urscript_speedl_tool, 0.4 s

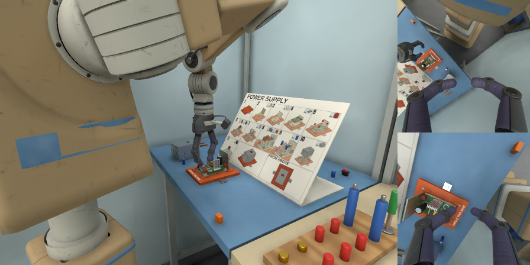R 13 259 615, 0 100 1, -63 1 -77, 27, tips 0 -23 146, 0 21 146. L -223 -29 696, 0 100 0, -98 0 18, 25, tips 0 21 130, 0 -20 130. Base. Camera 350, -1 27 96, 100 3 0

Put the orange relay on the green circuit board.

speedl(in_tool([0.159, 0.146, 0.011, -0.01, 0.00, -1.58]), a=5) # right
rq_move(196) # right
set_thumb([0.000, 0.000, 0.000]) # right
set_index([0.000, 0.000, 0.000]) # right
speedl(in_tool([0.001, -0.002, 0.000, 0.00, 0.00, 0.00]), a=5) # left
rq_move(206) # left
set_thumb([0.000, 0.000, 0.000]) # left
set_index([0.000, 0.000, 0.000]) # left
set_base([0.000, 0.000, 0.000])
